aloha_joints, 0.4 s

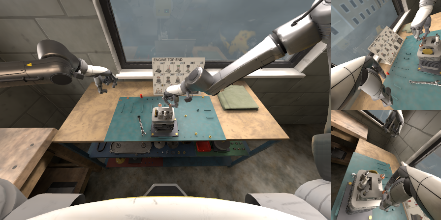R joints 110 48 -134 116 -5 -9 114, 554 -30 206, 2 3 -100, 50 86 3, 2, tips 18 38 123, 19 64 124, 7 48 74, -11 45 66. L joints 73 89 -75 129 77 -45 30, 581 287 297, 0 0 -100, -81 58 0, 16, tips 16 -28 122, 17 -73 124, 7 -47 80, -11 -44 71. Torso joints 824. Base. Head 0 50. Camera 133 1 668, 64 0 -77, 0 -100 0
[1.282, 1.547, -1.307, 2.257, 1.348, -0.779, 0.516, 0.16, 0.016, -0.028, 0.122, 0.017, -0.073, 0.124, 0.007, -0.047, 0.080, -0.011, -0.044, 0.071, 1.923, 0.842, -2.344, 2.027, -0.090, -0.151, 1.992, 0.02, 0.018, 0.038, 0.123, 0.019, 0.064, 0.124, 0.007, 0.048, 0.074, -0.011, 0.045, 0.066, 0.824, 0.000, 0.000, 0.000, -0.002, 0.873]

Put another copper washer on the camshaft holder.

[1.282, 1.547, -1.307, 2.257, 1.348, -0.779, 0.516, 0.15, 0.016, -0.027, 0.122, 0.017, -0.073, 0.124, 0.007, -0.047, 0.080, -0.011, -0.043, 0.070, 1.921, 0.842, -2.343, 2.027, -0.091, -0.153, 1.991, 0.02, 0.018, 0.037, 0.122, 0.019, 0.064, 0.124, 0.007, 0.048, 0.074, -0.011, 0.045, 0.066, 0.824, 0.000, 0.000, 0.000, -0.001, 0.873]
